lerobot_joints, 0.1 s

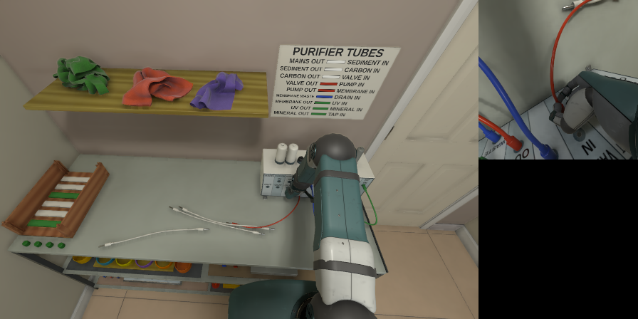R joints 7 69 91 -2 -114, 626 -105 877, 45 -61 -65, 1 73 -68, 0, tips 18 38 105, 19 54 107, 7 44 64. Torso joints 844. Base. Head 2 48. Camera 18 176 1794, 67 2 -74, 4 -100 0
{"j1.pos": 6.8, "j2.pos": 68.8, "j3.pos": 91.0, "j4.pos": -1.6, "j5.pos": -113.9, "grip.pos": 0, "thumb_x.pos": 18.0, "thumb_y.pos": 37.8, "thumb_z.pos": 104.8, "index_x.pos": 19.0, "index_y.pos": 53.9, "index_z.pos": 106.8, "middle_x.pos": 6.6, "middle_y.pos": 44.2, "middle_z.pos": 64.2, "t1.pos": 843.6, "forward.pos": 0.0, "left.pos": 0.0, "turn_left.pos": 0.0, "pan.pos": 2.0, "tilt.pos": 48.0}

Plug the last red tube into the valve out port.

{"j1.pos": 6.8, "j2.pos": 68.6, "j3.pos": 91.0, "j4.pos": -1.5, "j5.pos": -113.7, "grip.pos": 5, "thumb_x.pos": 18.0, "thumb_y.pos": 30.8, "thumb_z.pos": 106.8, "index_x.pos": 18.0, "index_y.pos": 62.9, "index_z.pos": 107.8, "middle_x.pos": 6.6, "middle_y.pos": 43.2, "middle_z.pos": 70.2, "t1.pos": 843.7, "forward.pos": 0.3, "left.pos": 0.0, "turn_left.pos": 0.0, "pan.pos": 2.0, "tilt.pos": 48.0}
